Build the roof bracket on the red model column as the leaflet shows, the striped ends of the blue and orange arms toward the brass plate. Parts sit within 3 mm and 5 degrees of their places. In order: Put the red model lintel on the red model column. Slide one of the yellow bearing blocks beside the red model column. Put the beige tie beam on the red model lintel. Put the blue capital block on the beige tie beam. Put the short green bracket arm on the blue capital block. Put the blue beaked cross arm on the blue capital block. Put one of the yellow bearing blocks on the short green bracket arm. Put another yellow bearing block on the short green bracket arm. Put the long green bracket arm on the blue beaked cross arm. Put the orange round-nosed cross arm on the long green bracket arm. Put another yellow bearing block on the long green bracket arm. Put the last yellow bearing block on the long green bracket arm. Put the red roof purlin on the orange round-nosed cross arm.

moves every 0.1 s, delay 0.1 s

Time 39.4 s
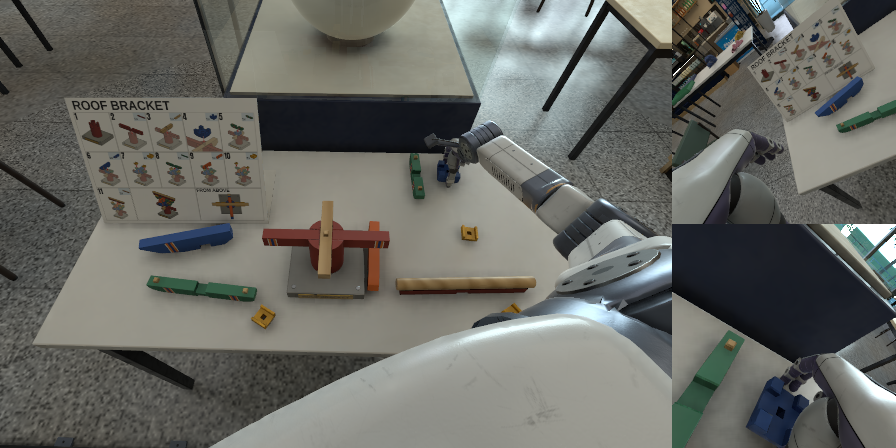C555 R579671415501600500516500599074t515503624i523591625m506591625r490540566l479539559e597602314 L380601272500600500516500401096t515512623i521394624m504394625r487393622l472396602e378553165

Rt500513500i500487500m500488500
Ri500488500m500488500
Rt500504500i500499500m500499500
Rt500509500i500498500m500499500r500501498l500500499
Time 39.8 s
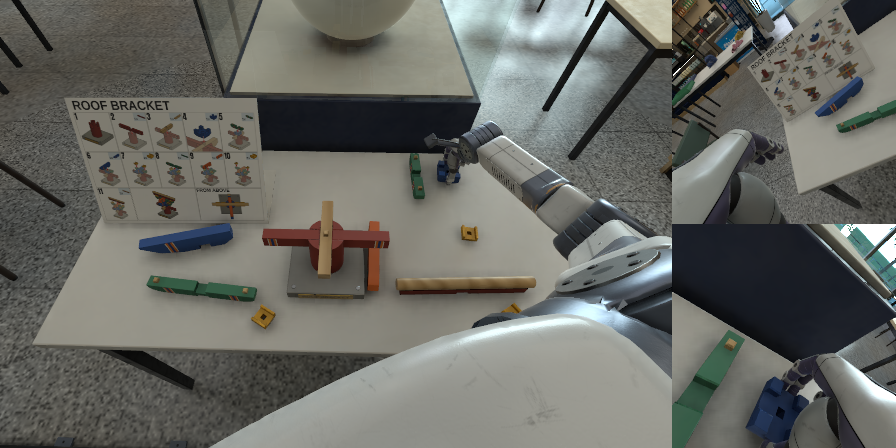C555 R579671415501600500516500599055t515511624i523581625m506581625r490540566l479539559e597602314 L380601272500600500516500401096t515512623i521394624m504394625r487393622l472396602e378553165

Rt501516499i500494500m500495499r500500497l500500497
R500499500t501516498i499491499m500492498r500500497l501500497
R500495500t501517497i499489499m500490498r500500497
R499489499i499489499r500500497l501501498
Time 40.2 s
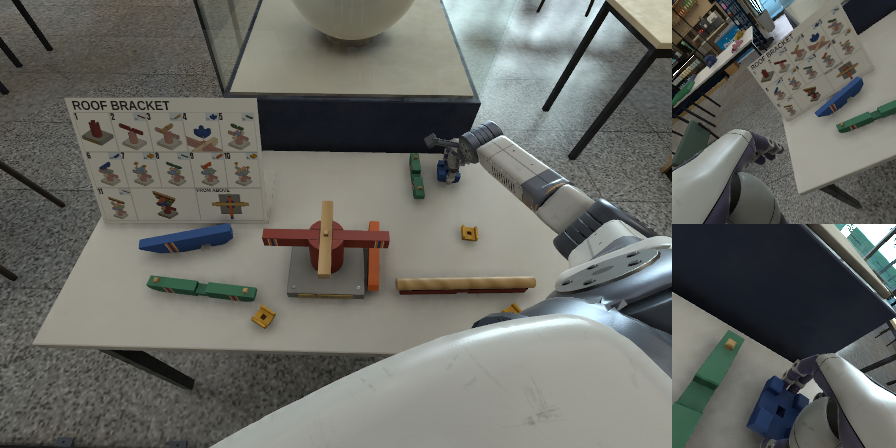C555 R579671415501600500516500599053t515514625i523582625m506582625r490540563l479539557e597602314 L380601272500600500516500401096t515512623i521394624m504394625r487393622l472396602e378553165

R494480495r500500497l500500498
R487472490500499500500r500500497l500500498 L500500500
R477468481500498500500r500501497l500500498
R468470473
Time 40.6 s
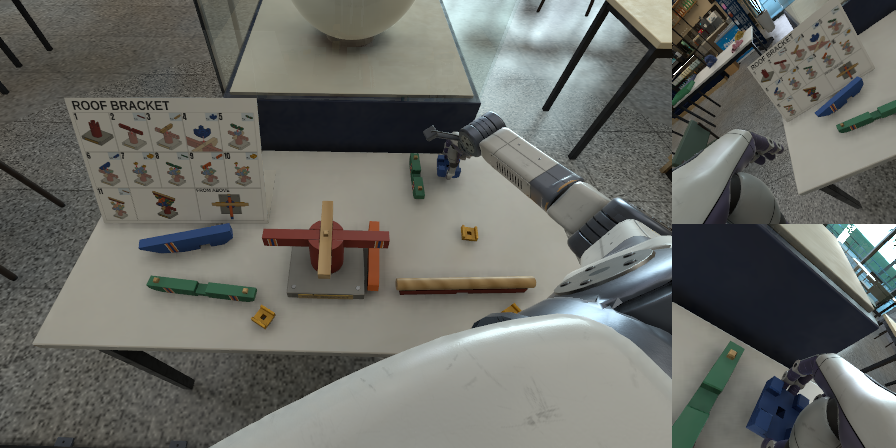C555 R576663413501600500516500599053t515513624i523581625m506581625r490540559l479539554e601600312 L380601272500600500516500401096t515512623i521394624m504394625r487393622l472396602e378553165

R462473468500498501500t502518498r500501498l500501498
R459476466500498501500e512493492
R458478464499497500500
R458479464r499501499l500501499
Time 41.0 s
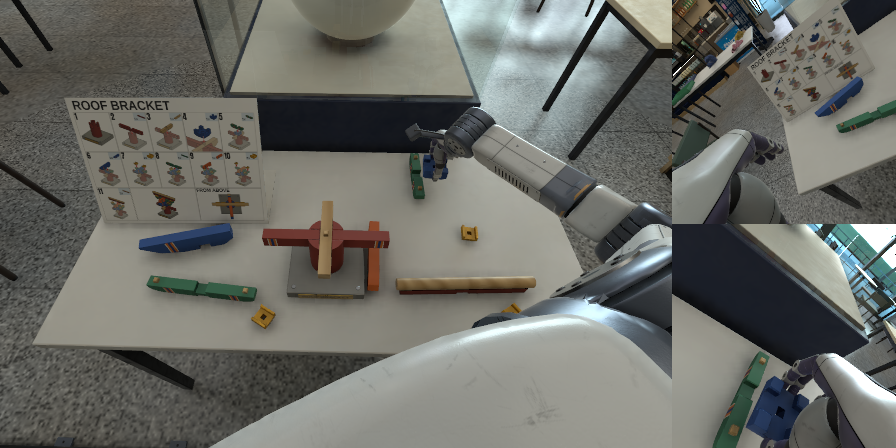C555 R561652400500600501513499599053t515513624i523581625m506581625r490541557l479540552e607597308 L380601272500600500516500401096t515512623i521394624m504394625r487393622l472396602e378553165

R457479464499498500500
R457480464499498501500
R457481464499497501500
R457481464
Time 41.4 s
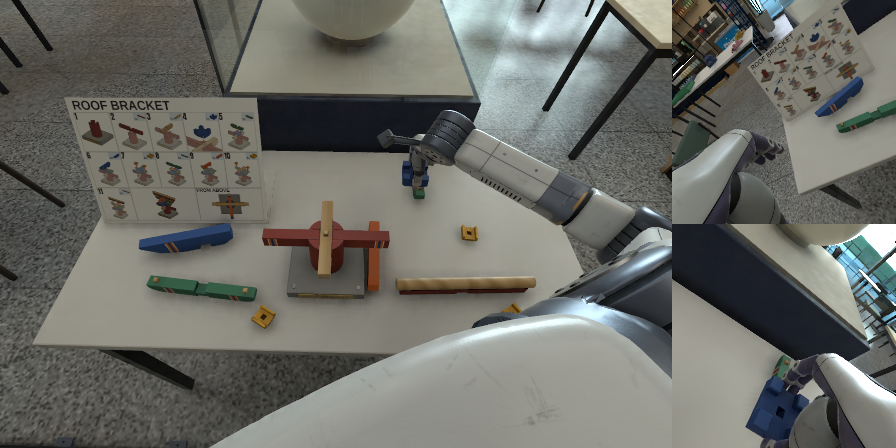C555 R545644386500600500510500599053t515513624i523581625m506581625r490542556l478541551e607598307 L380601272500600500516500401096t515512623i521394624m504394625r487393622l472396602e378553165

R457482464500498500500
R457482464500498500500
R456482464499497500500e476515510
R456482465e471516512
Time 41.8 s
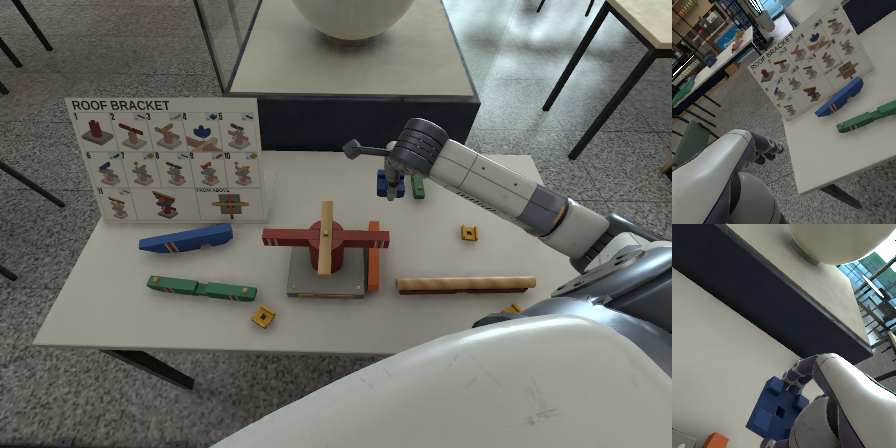C555 R529637371500600501507499600053t515513624i523581625m506581625r490542556l478541551e601603308 L380601272500600500516500401096t515512623i521394624m504394625r487393622l472396602e378553165

R456483464499498500500e467518512
R456485463500498500500e462520511
R456486463500497500500
R457488464
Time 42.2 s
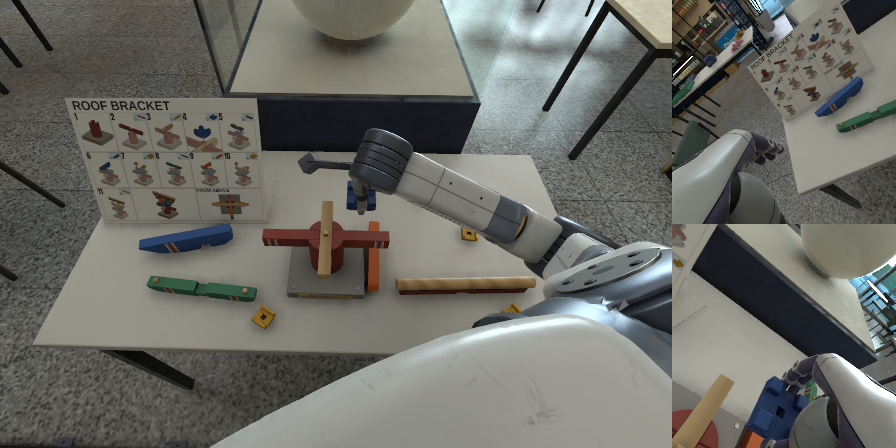C555 R512630357500600501505499600053t516513624i523581625m506581625r490542556l478541551e589610312 L380601272500600500516500401096t515512623i521394624m504394625r487393622l472396602e378553165

R461494468499498500500
R467500473
R479505482
R489507490500499500500
